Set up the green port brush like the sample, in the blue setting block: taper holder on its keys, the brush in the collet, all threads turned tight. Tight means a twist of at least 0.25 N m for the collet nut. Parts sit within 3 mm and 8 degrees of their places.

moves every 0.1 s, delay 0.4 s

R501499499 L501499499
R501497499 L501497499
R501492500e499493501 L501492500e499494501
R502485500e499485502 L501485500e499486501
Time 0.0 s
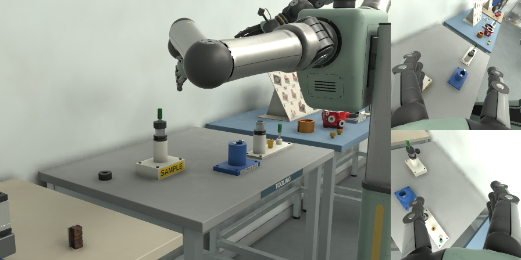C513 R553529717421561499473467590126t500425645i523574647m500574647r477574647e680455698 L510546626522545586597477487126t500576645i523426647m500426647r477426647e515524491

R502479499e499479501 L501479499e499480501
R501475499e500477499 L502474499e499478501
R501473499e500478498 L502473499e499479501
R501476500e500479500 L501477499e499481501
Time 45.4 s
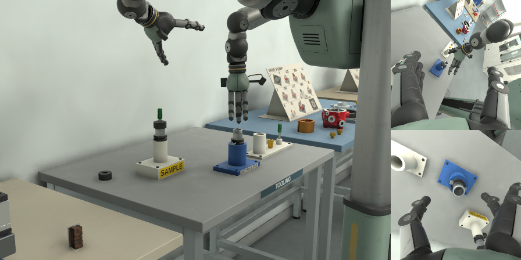C513 R543583655506600496485497401098t500440645i523600631m500556646r477602629e603479677 L495519618553545572577440481126t500576645i523426647m500426647r477426647e489468494

R512502515497518498500t500508500m500488500
R512502515497518498500t500509500m500488500
R511502515497517499500t500509500m500488500
R512502515496517499500t500509500m500495500
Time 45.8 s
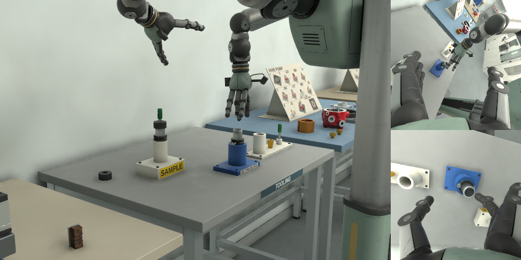C513 R547584662507599489458493409078t500447645i523600631m500542647r477602629e610483681 L494519618553546572577439481126t500576645i523426647m500426647r477426647e489468494

R512502515496518498500t500509500m500495500
R512502515497518498500t500509500m500497500e511504506
R512503515497517499500t500510500m500497500
R512502515497518499500t500511500
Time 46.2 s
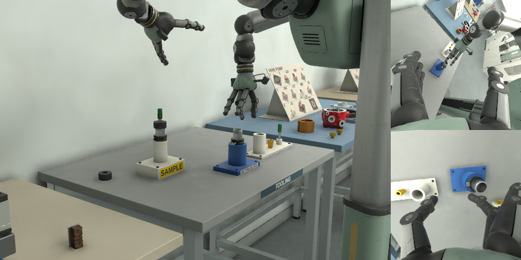C513 R552585669506598482435490424056t500456645i523600631m500530647r477602629e616486685 L495519618553545572577440481126t500576645i523426647m500426647r477426647e489468494

R512502514497518498500t500506499i500501499m500490498r500499501
R511502515497517499500t500501499i500502498m500499500r500501500
R512503515496517499500t500502499m500501500
R512503515496518499500t500503500i500503497
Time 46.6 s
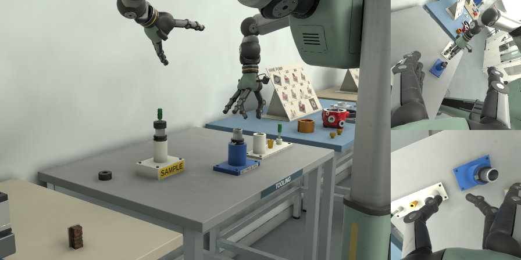C513 R556586676503597476417489446043t500466646i523600631m500527647r477602629e623489688 L495519618553545572577440481126t500576645i523426647m500426647r477426647e489468494

R512502515497518499500
R512502515497517498500i500504497
R512502515497517498500
R512502514497518499500
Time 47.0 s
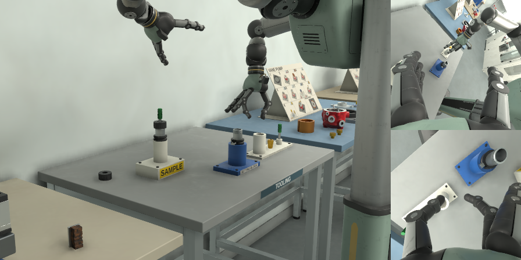C513 R561588683498596471405489471038t500470645i523600632m500525646r477602629e631492691 L495519618553545572577439481126t500576645i523426647m500426647r477426647e489468494

R512503514497518499500i500501499
R512502515496518499500
R511503514496517499500
R511504513497517498500
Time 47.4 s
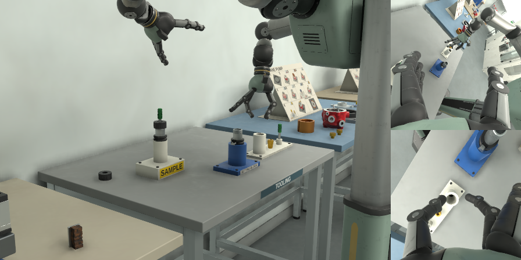C513 R565589689492594468400491498037t500472645i523603629m500526646r477602630e638495692 L494519618553545572577439481126t500576645i523426647m500426647r477426647e489468494

R511505513497517498500e511503500
R511505512497518499500
R511506512497518499500
R510507511497517499500
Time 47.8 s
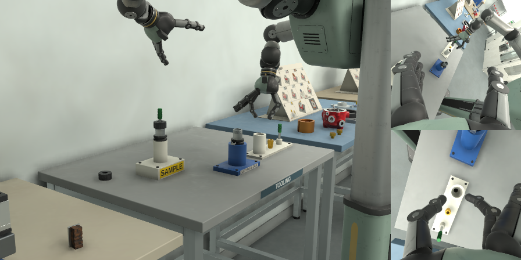C513 R569591696485593466403494525037t500472645i523603629m500526646r477602630e644499693 L495519618553545572577440481126t500576645i523426647m500426647r477426647e489468494

R511510512497518499500
R512514514497518500500
R514521517497517501500
R515526518498516502500
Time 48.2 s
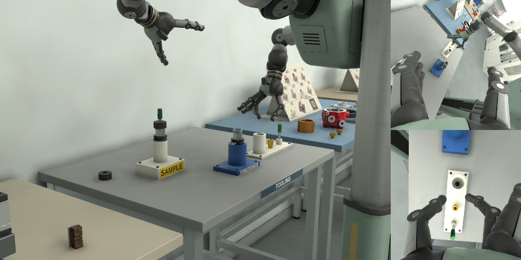C513 R573594702478592467414498550037t500472645i523603629m500526646r477602630e650501693 L495519618553545572577440481126t500576645i523426647m500426647r477426647e489468494

R512526514499514502500
R508521509499510501500
R505511504500506501500
hold
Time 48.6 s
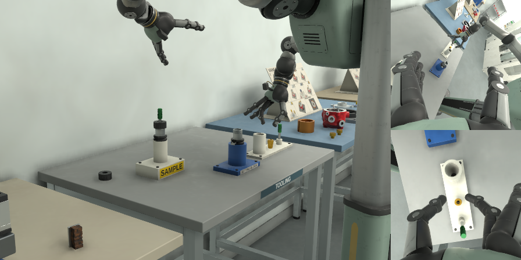C513 R578603709469590469430500571037t500472645i523603629m500526646r477602630e657508692 L495519618553545572577440481126t500576645i523426647m500426647r477426647e489468494

hold
R501499499
R501501500t500502500m500499500r500501499
R501508500m500498500
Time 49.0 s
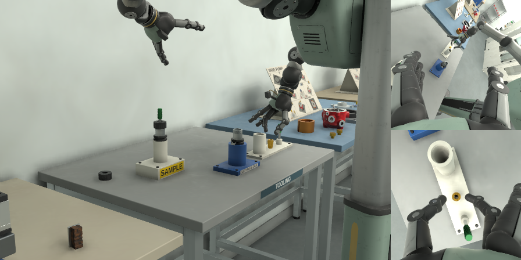C513 R580609712465590472437500578037t500472645i523603629m500526646r477602630e659512691 L495519618553546572577440481126t500576645i523426647m500426647r477426647e489468494

R501515499t500505499i500496503m500493498r500499501
R501516499t500502500i500499500m500498500r500501499
R501515499t500503499i500499501m500496499r500501499
R501514500500500500500t500500501i500502498m500502501
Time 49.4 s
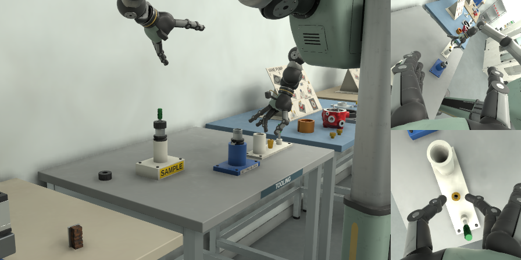C513 R580610712465590472437500578035t500473645i523603629m500525646r477602630e658513691 L495519618553545572577440481126t500576645i523426647m500426647r477426647e489468494

R502512500r500502498
R501507499
R501502499
hold
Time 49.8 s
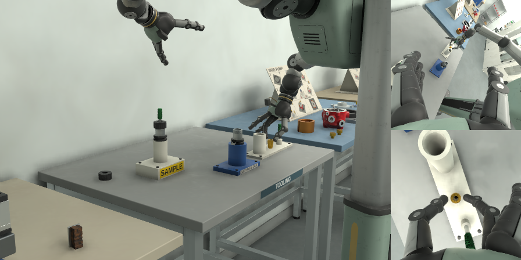C513 R580617712465590472437500578029t500476644i523602630m500522646r477601631e655516689 L495519618553546572577440481126t500576645i523426647m500426647r477426647e489468494

Rt500503499m500499500r500502498
Rt500506499m500495500
hold
Rt500505500
Rt500505500m500495500
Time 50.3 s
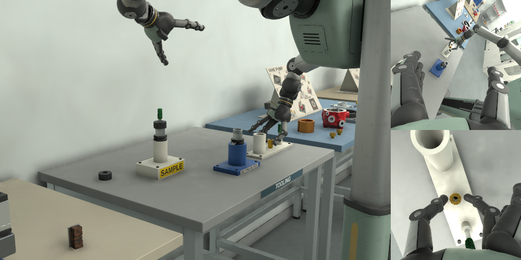C513 R580620712465590472437500578031t500475645i523602629m500524646r477601631e654517689 L495519618553545572577440481126t500576645i523426647m500426647r477426647e489468494

Rt500499500
Rt500502499m500496499r500502498
Rt500505498i500498502m500491497r500499501
Rt500507498i500495504r500495504
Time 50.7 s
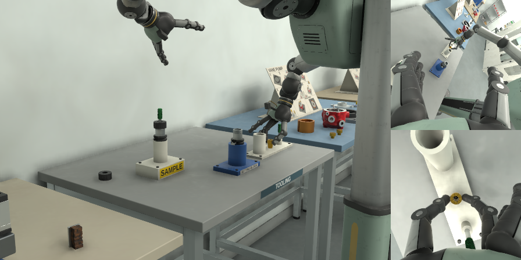C513 R580620712465590472437500578021t500480645i523602629m500519647r477600631e654517689 L495519618553545572577440481126t500576645i523426647m500426647r477426647e489468494

Rt500508498i500494505m500491497r500493505
Ri500494505r500493505
Ri500494505r500493505
Ri500493505r500493504
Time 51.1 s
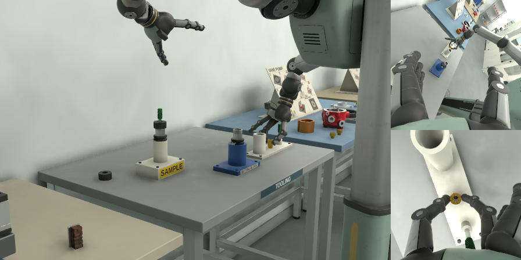C513 R580620712465590472437500578020t500480645i523601630m500518646r477598633e654517689 L495519618553545572577440481126t500576645i523426647m500426647r477426647e489468494

R501497499i500493504r500493504
R501486499i500493504m500490497r500494503
R501472500i500493504r500494503e509484506
R501459499i500494503r500494503e513478507
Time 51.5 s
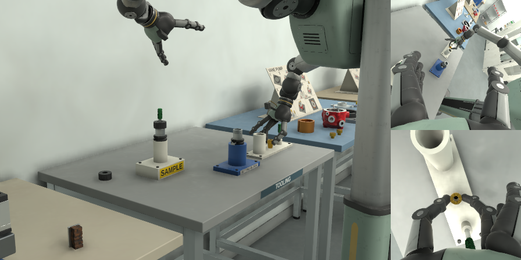C513 R580620712465590472437500578019t500481645i523593636m500518647r477589639e654517689 L495519618553545572577440481126t500576645i523426647m500426647r477426647e489468494

R500451496t500506498i500495503r500494503e515477506
R494451487i500495503e513480505
R487457476499501500500e509486503
R479470466499502500500i500495503e503494501
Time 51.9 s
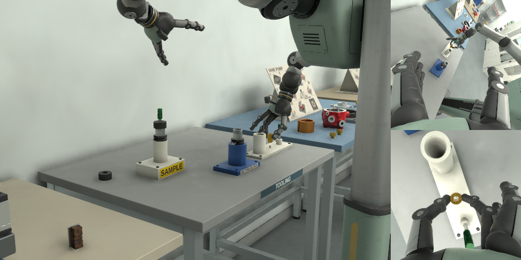C513 R579609712465590472437500578019t500481645i523585641m500518647r477582643e659511691 L495519618553545572577439481126t500576645i523426647m500426647r477426647e489468494

R474483459499503500500e496501500
R473491455499503500500
R472493454500503500500
R472494455500503500500
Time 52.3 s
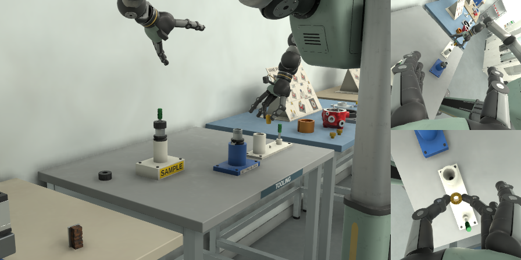C513 R574591702465590473439500579019t500481645i523580644m500518647r477578645e664505693 L495519618553545572577440481126t500576645i523426647m500426647r477426647e489468494

R472494455499502501500
R472494455499502501500e477506499
R473494455500503500500
R474494456500503500500
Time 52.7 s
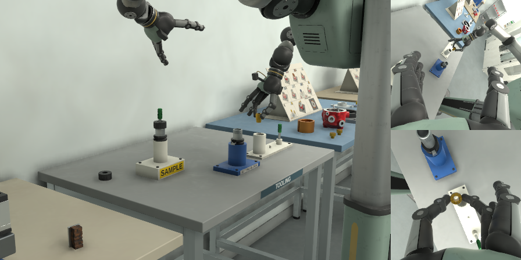C513 R561588683464590475443500582019t500481645i523578645m500518647r477578645e659508692 L495519618553545572577439481126t500576645i523426647m500426647r477426647e489468494

R474494458500503501500
R480495466
R487496476500501500500
R494498488
